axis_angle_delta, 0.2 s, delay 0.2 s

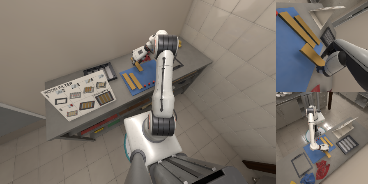R 729 -85 939, 35 8 -94, -16 99 2, 23, tips 21 36 177, 21 95 178, 9 64 89, -14 61 79, -31 60 72. Base. Camera 6 135 1640, 47 -15 -87, -31 -95 0

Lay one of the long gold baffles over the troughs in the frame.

position: 2.7 9.6 0.1; rotation: 0.51 -0.66 -0.55 1.0; gripper: 0.8; thumb: 0.1 1.6 -0.3; index: 0.2 -1.5 -0.4; middle: 0.0 0.0 0.0; ring: 0.0 0.0 0.0; little: 0.1 0.0 0.0
